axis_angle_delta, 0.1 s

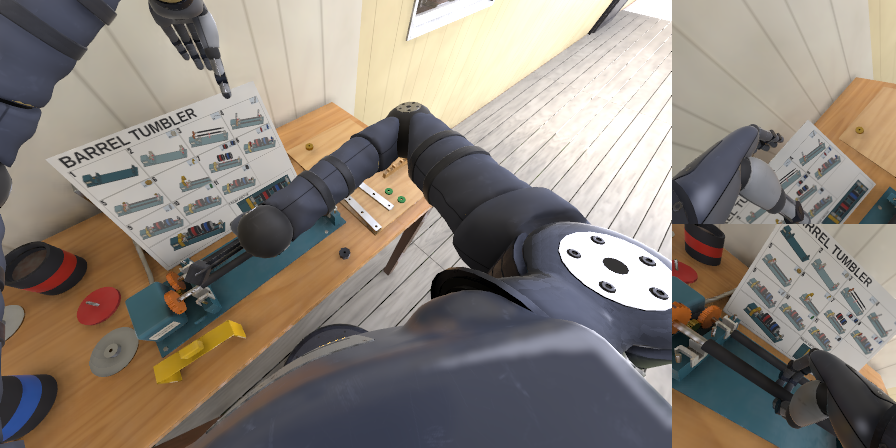R 389 40 923, -1 3 -100, 97 26 0, 11, tips 14 34 124, 23 60 125, 5 60 125, -10 43 56, -22 42 51. L 611 -27 1179, 0 0 -100, -100 0 0, 96, tips 15 12 123, 21 -106 124, 4 -106 125, -13 -107 122, -28 -104 102. Base. Camera 112 -29 1387, 47 -22 -85, -43 -90 0

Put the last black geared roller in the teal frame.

right position: -0.1 0.0 -0.5; rotation: 0.85 0.31 -0.43 1.2; gripper: 0.0; thumb: 0.2 2.3 -0.9; index: -0.1 -1.1 -0.5; middle: 0.0 -1.2 -0.6; ring: 0.0 -0.1 0.0; little: 0.1 -0.1 0.0
left position: 0.0 0.0 0.0
base: 0.0 0.0 0.0
